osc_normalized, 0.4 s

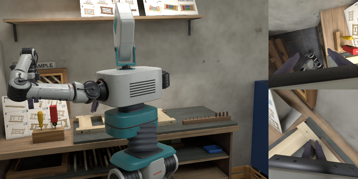R 675 -119 96, 40 14 -90, 27 -96 -3, 17. L 331 419 306, 0 0 -100, 88 -47 0, 128. Base. Camera -1072 835 620, 78 -60 -19, -62 -79 -4

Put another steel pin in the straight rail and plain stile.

[-0.532, -0.444, 0.002, 0.024, 0.118, -0.148, 0.73, 0.000, 0.000, 0.000, 0.000, 0.000, 0.000, -1.00, 0.000, 0.000, 0.000]
